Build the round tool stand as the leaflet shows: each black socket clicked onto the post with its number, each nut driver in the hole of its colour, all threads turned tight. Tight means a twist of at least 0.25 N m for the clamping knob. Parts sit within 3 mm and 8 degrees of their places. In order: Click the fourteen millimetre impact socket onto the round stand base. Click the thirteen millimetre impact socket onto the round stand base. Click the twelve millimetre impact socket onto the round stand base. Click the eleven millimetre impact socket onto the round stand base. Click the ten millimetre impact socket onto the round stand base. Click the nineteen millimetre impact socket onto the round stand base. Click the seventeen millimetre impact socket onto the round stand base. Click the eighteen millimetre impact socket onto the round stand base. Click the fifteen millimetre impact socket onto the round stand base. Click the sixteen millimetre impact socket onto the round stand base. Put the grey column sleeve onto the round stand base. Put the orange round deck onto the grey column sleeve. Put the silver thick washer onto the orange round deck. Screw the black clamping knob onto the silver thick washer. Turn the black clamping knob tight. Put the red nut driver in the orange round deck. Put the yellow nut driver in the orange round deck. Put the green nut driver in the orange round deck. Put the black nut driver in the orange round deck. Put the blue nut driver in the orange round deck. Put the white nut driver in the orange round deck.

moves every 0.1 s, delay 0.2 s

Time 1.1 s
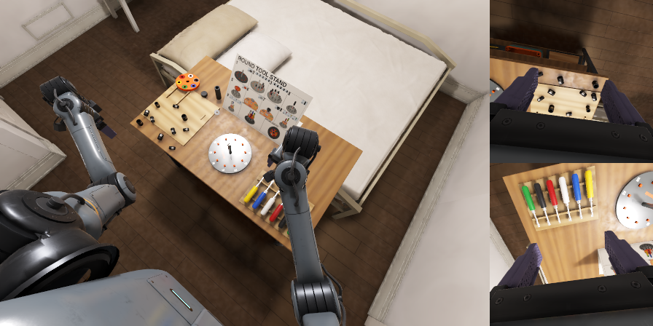C569 R532666304500600500421500561094e538637220 L361683356500600500421500561094e410642281

hold
R501500500
R504499502501499498500
R511499504503496495500
R518498506504494492500
R524496508505492489500
R530494511507489486500
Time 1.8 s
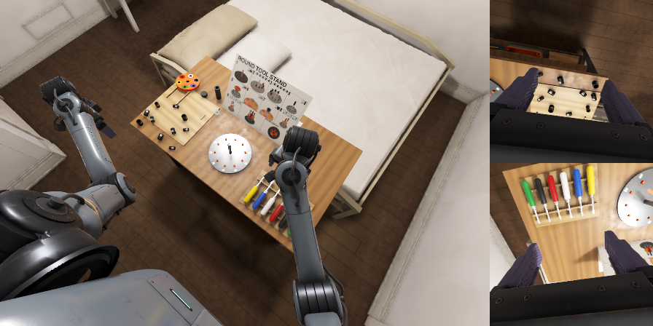C569 R535665305505600503419502558094e541637219 L361683356500600500421500561094e410642281

R535491514508486483500
R538488515508484480500
R540486516508482478500
R541484516507479477500
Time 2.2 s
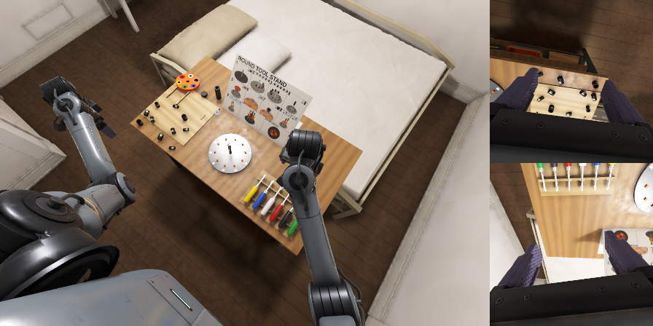C569 R549662310526595516412517544094e553635217 L361683356500600500421500561094e410642281

R540482515506476476500
R537482513504474475500
R534485509502473475500
R531488505500471475500e545478479
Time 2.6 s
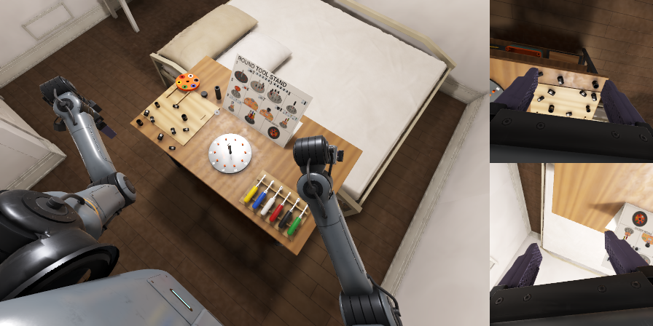C569 R566655317549579538413546516094e571630212 L361683356500600500421500561094e410642281

R528492499496470476500e546473476
R526499492492470478500e543470474
R525506483489470480500e540469470
R525513473486471482500e537467466
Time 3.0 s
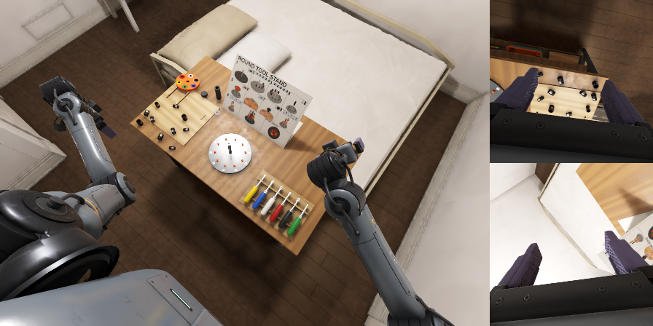C569 R579650318554560559437575480094e591618202 L361683356500600500421500561094e410642281

R526519463483473484500e532466464
R526524453481475487500e528465462
R526527442479478491500e523465460
R526528433477480494500e518466459
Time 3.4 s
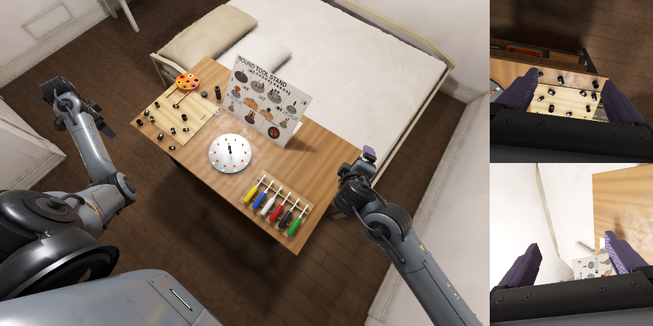C569 R591657305543562566476578443094e605603187 L361683356500600500421500561094e410642281

R525527426476483497500e514466459
R522525420476486500500e509469459
R517521417477489502500e504472460
R512517417478491504500e501475461
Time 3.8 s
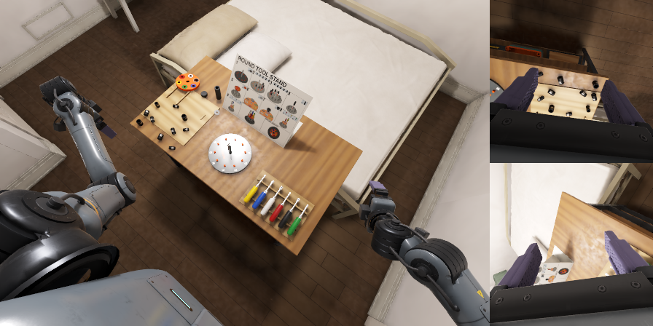C569 R599666273531579552502554416094e609586166 L358681355500600500421500562094e407639280

R507513419479493506500e498479463
R502509423481495508500e495482466
R497505430483497508500e494485470
R494503437485498508500e493489474
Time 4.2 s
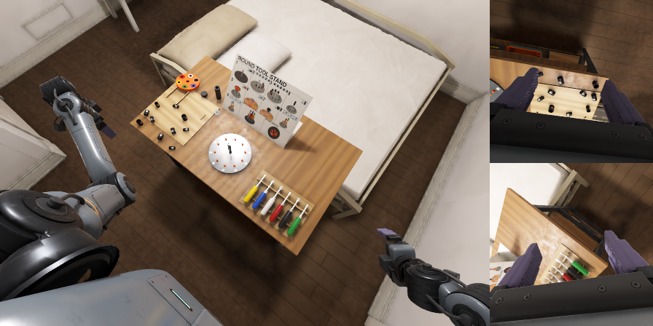C569 R606675238519594528512526404094e611578151 L361683356500600500421500561094e410642281

R492501446487499508500e494490477
R491500455490500507500e494491481
R491499465492500506500
R492499474494500505500
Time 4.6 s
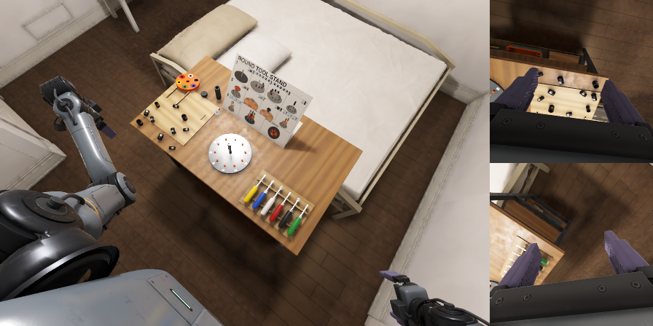C569 R603676211507599508512507401094e607573140 L361683356500600500421500561094e410642281

R495499483496500504500
R497500491
hold
hold
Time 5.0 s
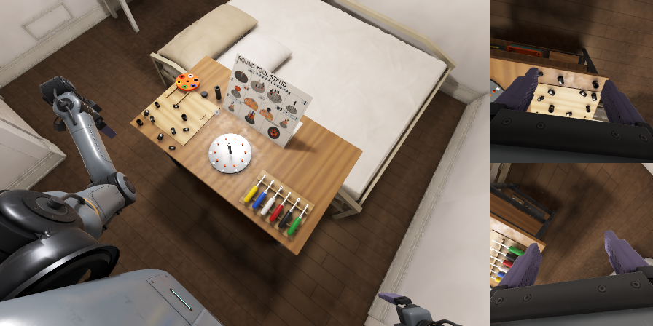C569 R600676201500600500512500401094e606572136 L361683356500600500421500561094e410642281

hold
hold
B501501499
B503506497
B507514493
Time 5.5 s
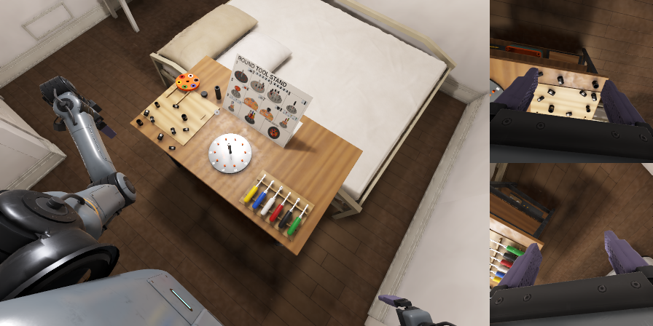C569 R600676201500600500512500401094e606572136 L361683356500600500421500561094e410642281

B512522488
B516530484
B520537480
B524543477
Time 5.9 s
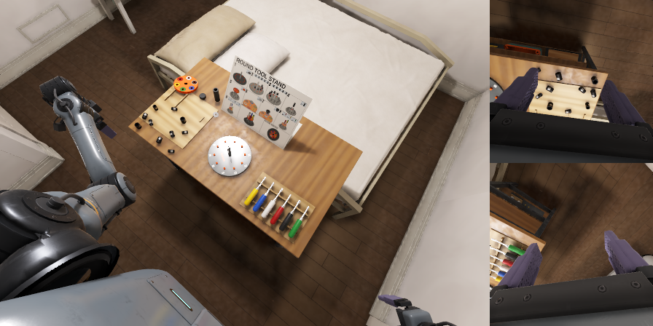C569 R597676202500600500510500401094e600573138 L361684362500600500422500563094e408642289

B527549474
B529553472
B531556470
B532558468
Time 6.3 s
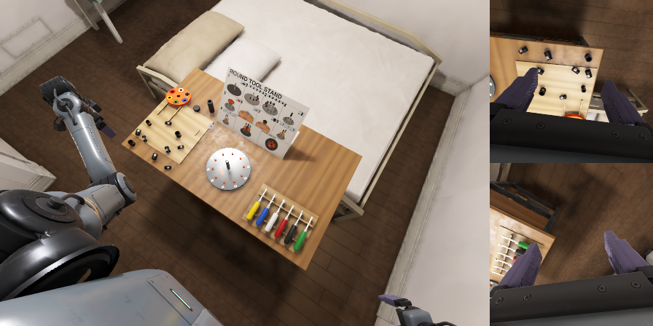C569 R598676205500600500512500401094e601572142 L360683362500600500421500562094e408642290

B533559467
B533559468
B533558469
B531557469
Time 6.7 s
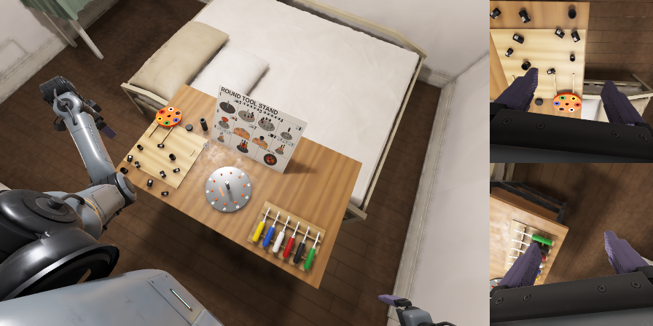C569 R598674203500600500510500400094e600570140 L362681364500600500422500563094e409640292

B529553471
B527549474
B524543477
B520538479
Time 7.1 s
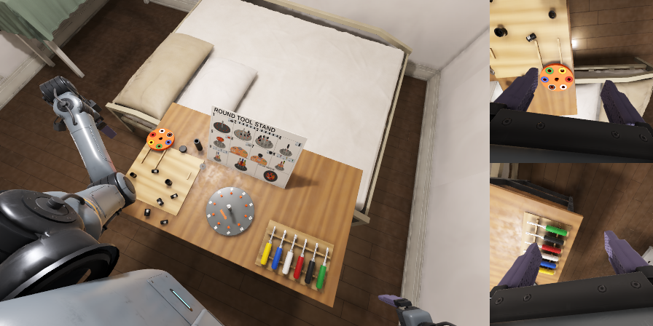C568 R595675210500600500510500400094e598572146 L360683371500600500422500563094e407641298

B516531483
B513523487
B509515492
B504507496
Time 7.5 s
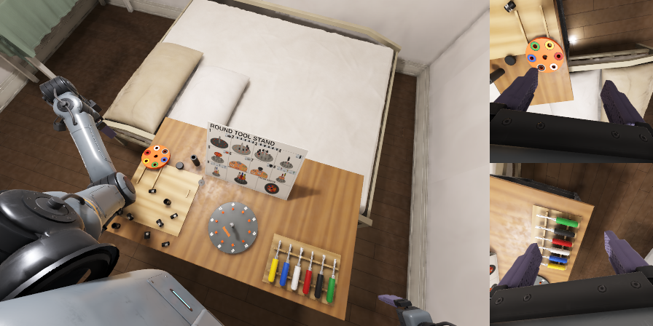C569 R596679206500600500513500401094e602576142 L356686361500600500421500561094e406645287

hold
hold
hold
hold
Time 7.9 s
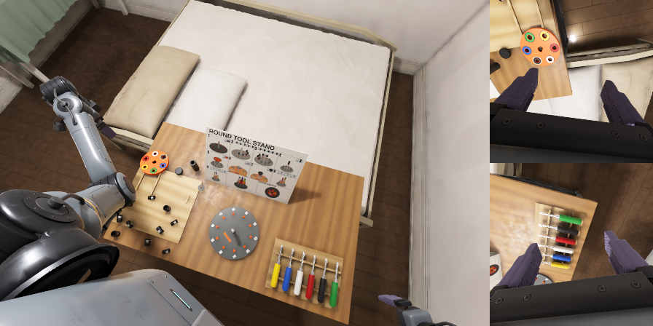C568 R599676205500600500513500401094e605572140 L359683359500600500421500561094e408642284

L502496493
L504493484500500500460
L507495471500500500460
L510497459499500500460
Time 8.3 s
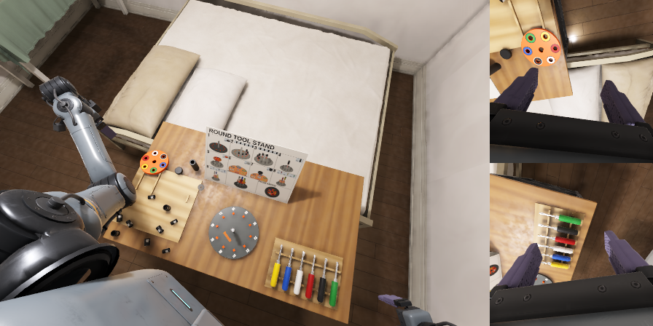C568 R599676205500600500513500401094e605572140 L360682358500600500421500561094e409643282

L513501448497501502500
L515504442495502504500
L515507439493503505460
L515509438491504506473
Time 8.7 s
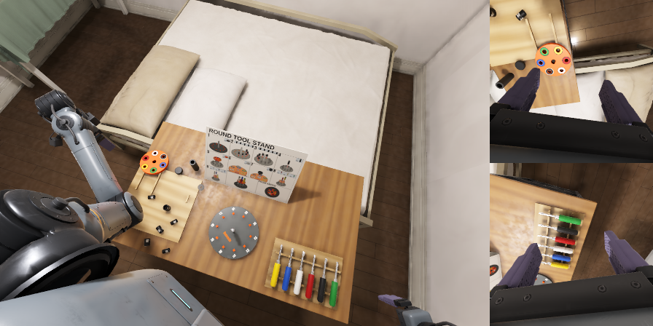C568 R599676205500600500513500401094e605572140 L365681339497600498421499562075e415649263

L515513439489505508500
L514517440489505509500
L513521442489505509500
L512525446489505509500
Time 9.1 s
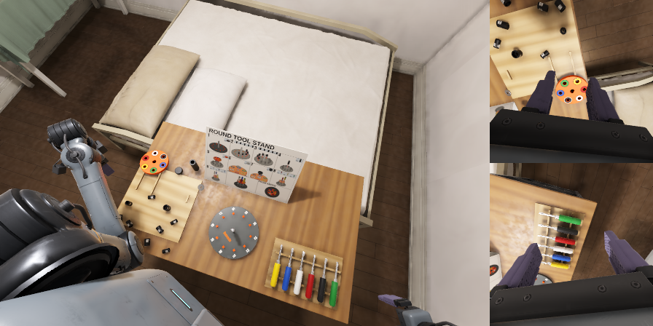C568 R599676205500600500513500401094e605572140 L371686312486598485426499567040e417649236

L510530456491505508500
L508532467494504506500
L505528481496502503500
L502520492
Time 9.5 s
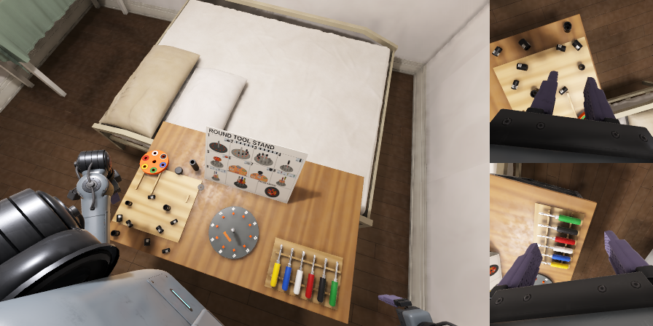C569 R599676205500600500513500401094e605572140 L376698290471592473431500572040e410640215

L501510499500500500500
hold
hold
hold
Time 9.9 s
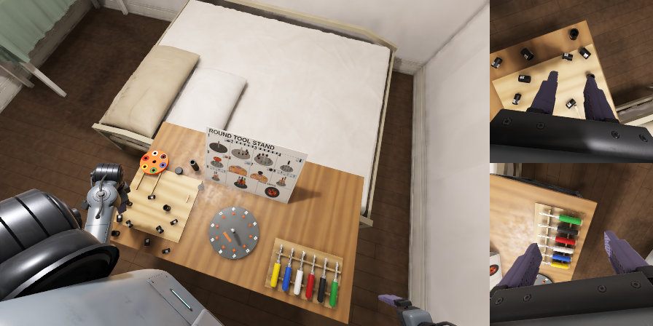C568 R599676205500600500513500401094e605572140 L377705287469591471432500573040e408639214

L496496503
L491494507500501500490
L484501512501507498500
L479513514503514496500
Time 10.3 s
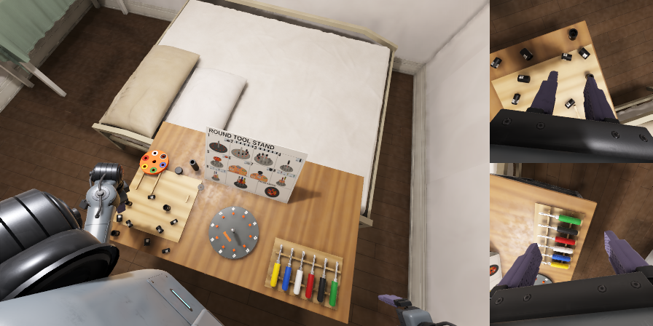C569 R599676205500600500513500401094e605572140 L375704288469591471432500573040e408640216

L479525515504520495500
L480534514505524494500
L483542512504524493500
L488547510503521494500
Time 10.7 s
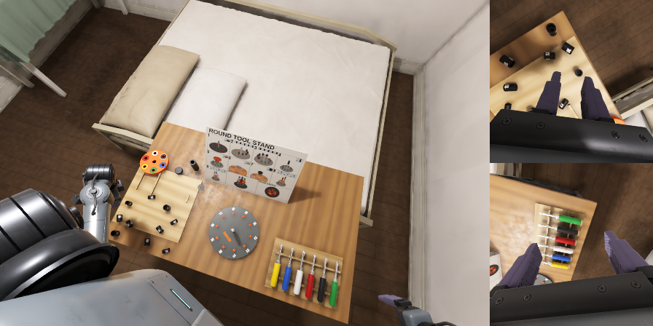C569 R599676205500600500513500401094e605572140 L366713294470594484455501589030e413643220

L492545507502514496500e495504513
L495539503502508497500
L498529502501504499500
L499519501501502500500
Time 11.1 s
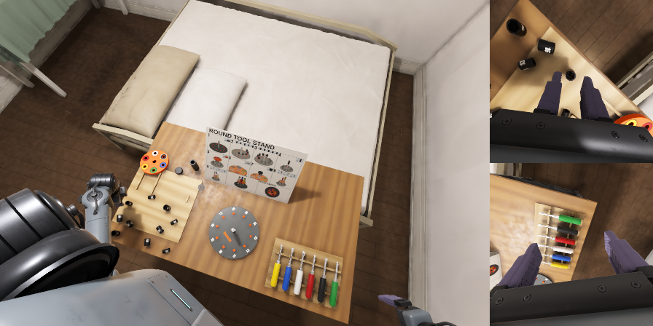C568 R599676205500600500513500401094e605572140 L362733297475597493476501597030e412645226

L499509501
L500503499500500500500
L501500500
hold
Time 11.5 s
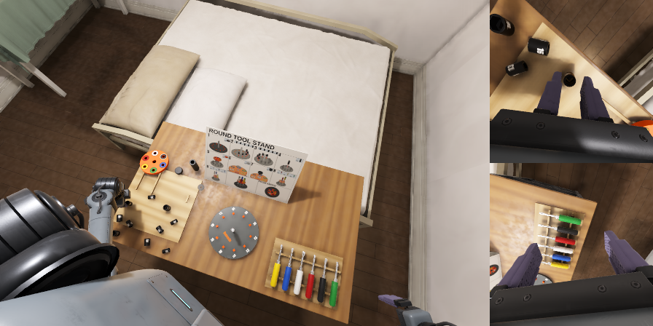C569 R599676205500600500513500401094e605572140 L362738298475597494478500597030e410645227

hold
L500500500
L500506500
L500516499
L501523499
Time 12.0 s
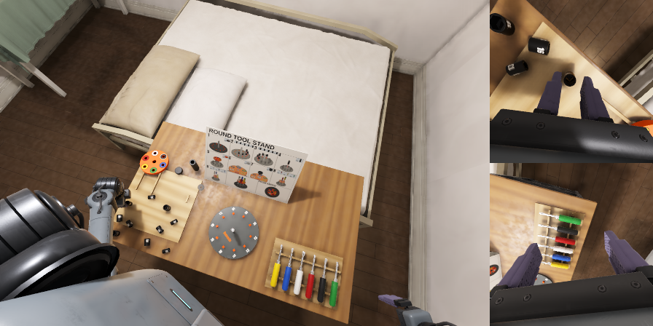C569 R599676205500600500513500401094e605572140 L362739298475597494477500597030e410645227

L500524500
L500518500500500500470
L500508500
hold
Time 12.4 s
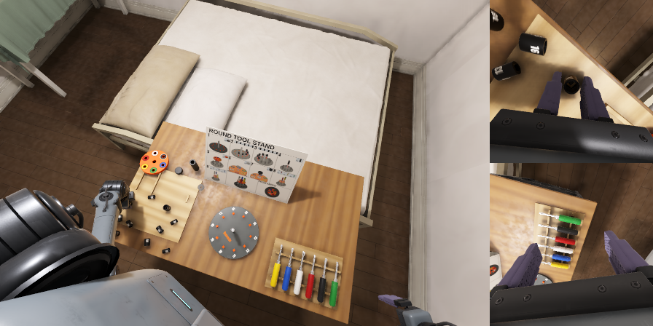C569 R599676205500600500513500401094e605572140 L362748297475597494477500597030e408646232

hold
hold
hold
L500495500
L500488500
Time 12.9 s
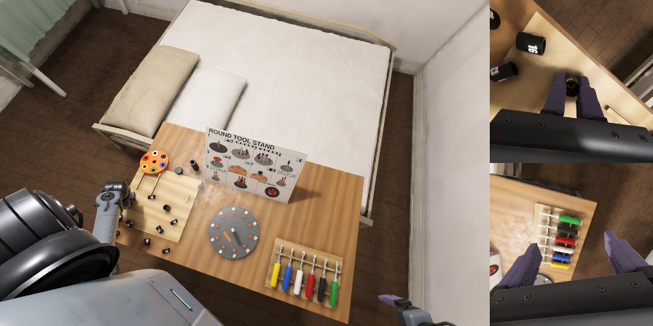C569 R599676205500600500513500401094e605572140 L362749297475597494478500597020e408646232

L505482501
L514480503
L528483505
L544488507
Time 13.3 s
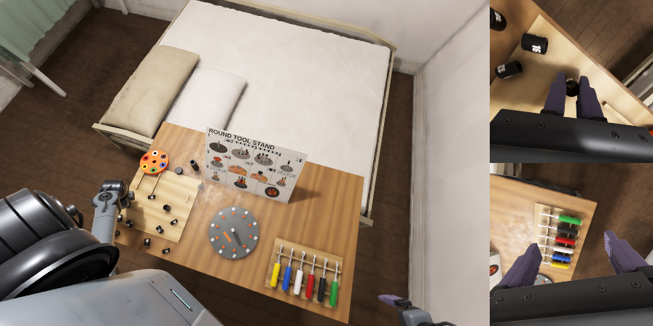C569 R599676205500600500513500401094e605572140 L364743298475597494477500597020e409645228

L554492507
L559494505e504498492
L560495503500502500500
L560497501500503500500
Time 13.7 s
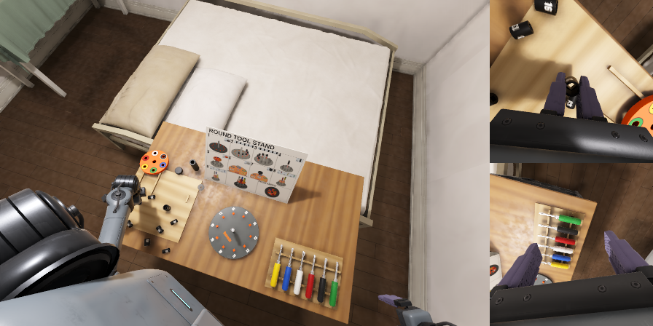C568 R599676205500600500513500401094e605572140 L384738301475597494477500597020e411644223

L558497499500503500500
L559497497500504499500
L560498496500506499500
L559499495499506500500
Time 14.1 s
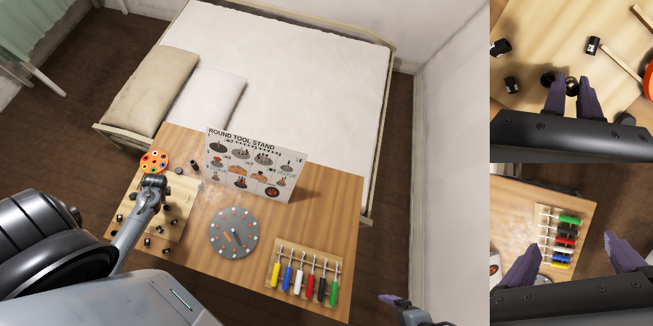C569 R599676205500600500513500401094e605572140 L410736301474596496482500598020e406643225

L559499493499507500500
L559499491500507499500
L558500488500508499500
L558500487499508500500
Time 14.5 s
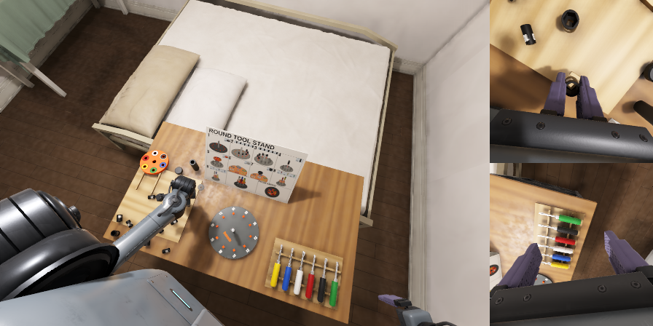C568 R599676205500600500513500401094e605572140 L436735298474596498492500600020e402645236

L558500486499508500500
L559501484500509499500
L559502481500509499500
L558502480499509500500
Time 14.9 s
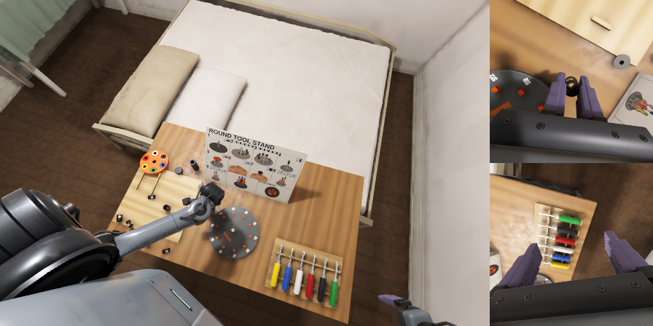C569 R599676205500600500513500401094e605572140 L462735292474596501504500600020e408648249

L557502478499510500500
L557503476499510499500
L550504476500509499500
L542505478500508500500e539501498
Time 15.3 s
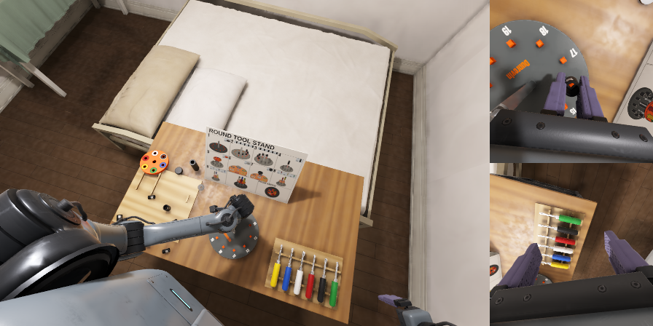C568 R599676205500600500513500401094e605572140 L487737283474596504518500598020e425651257

L529508484500505500500e531499494
L515512491500503500500
L503511497
L501505499
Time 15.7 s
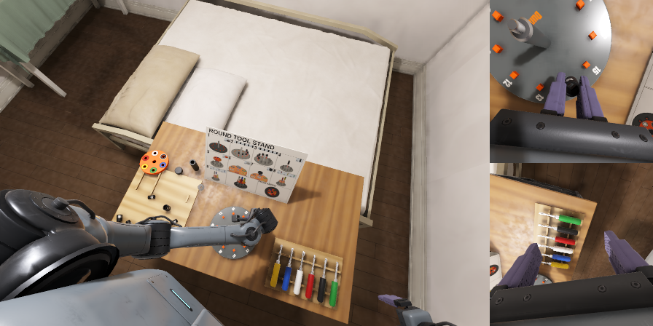C569 R599676205500600500513500401094e605572140 L504740274474596507528500596020e438651256

hold
hold
hold
L499501500500498499500
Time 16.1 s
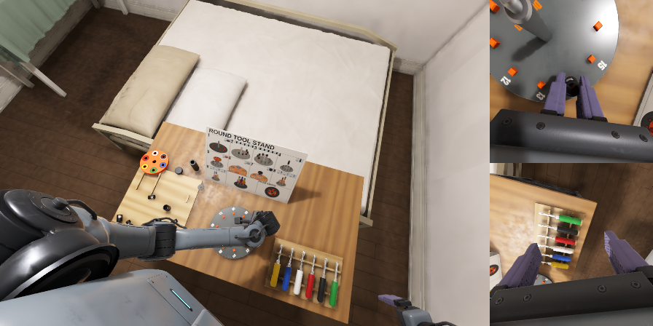C569 R599676205500600500513500401094e605572140 L504742274475596507529501596020e439651255

L498504499500495499500
L498505499500495499500
L500505499
L500506500
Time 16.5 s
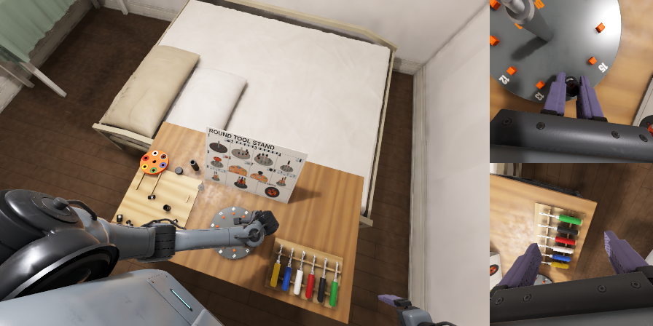C568 R599676205500600500513500401094e605572140 L503744274475597506524500597020e439651254

L500506500
L500506500
L499507501
hold
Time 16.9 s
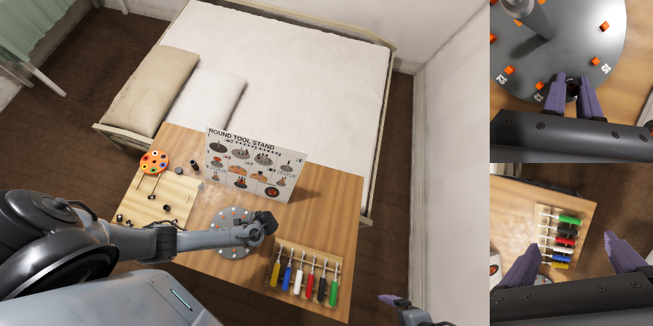C569 R599676205500600500513500401094e605572140 L504746274476597506523500597020e441651253

L499505501
hold
L499505501
hold
L499505501
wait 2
L499506501
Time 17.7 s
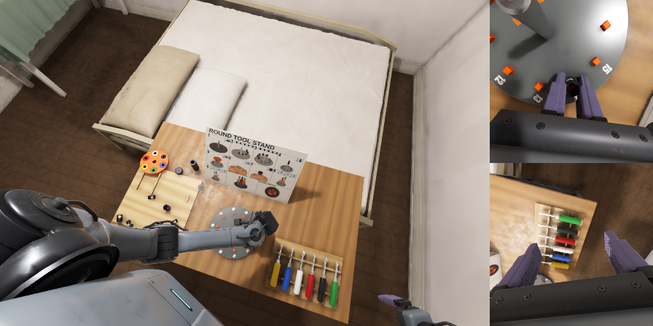C568 R599676205500600500513500401094e605572140 L504746274475597505524501597020e441651253

L499507501
L499508501
hold
L499506501
L499507501
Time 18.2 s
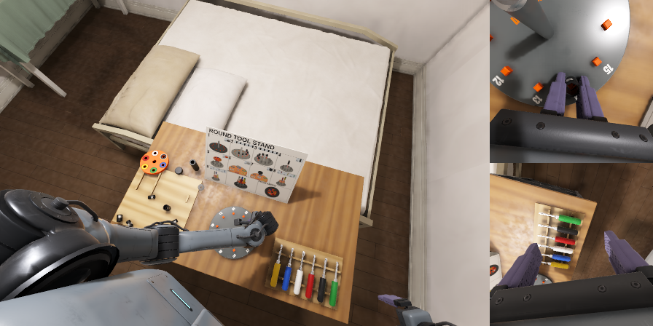C569 R599676205500600500513500401094e605572140 L504747274475597506524500597020e442651253

L499508501
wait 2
L500501500
L499502500500500499512
L499503500
hold
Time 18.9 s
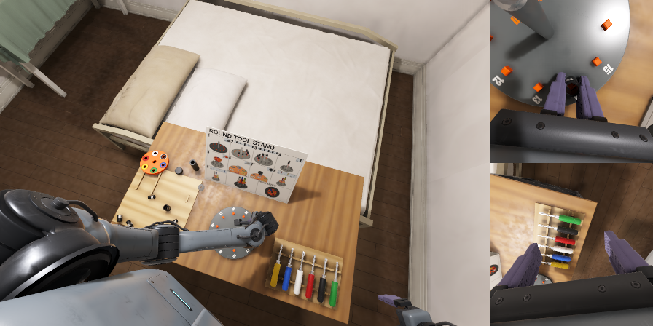C568 R599676205500600500513500401094e605573140 L504747274475597506523500597020e442651253

hold
hold
hold
L500499500
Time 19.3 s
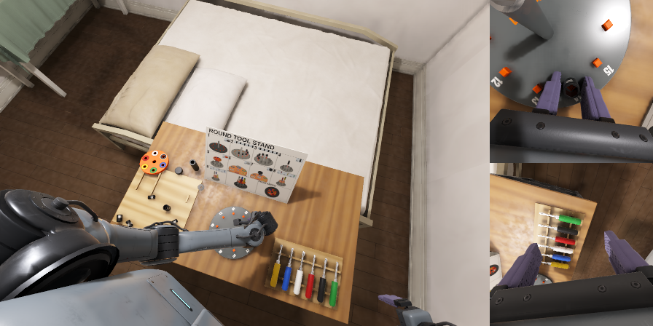C569 R599676205500600500513500401094e605572140 L503748274476597506523500597032e442651252

L500492500
L500485501
L497480503500501501500
L491478508500502502500
L479483518501505504500
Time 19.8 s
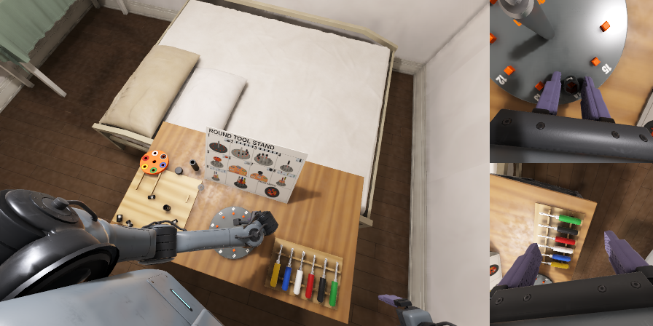C569 R599676205500600500513500401094e605572140 L503743274476597506524500597032e438651254

L465490528502507505500
L455494533502509506500
L449496533502511507497
L446496531503511508500
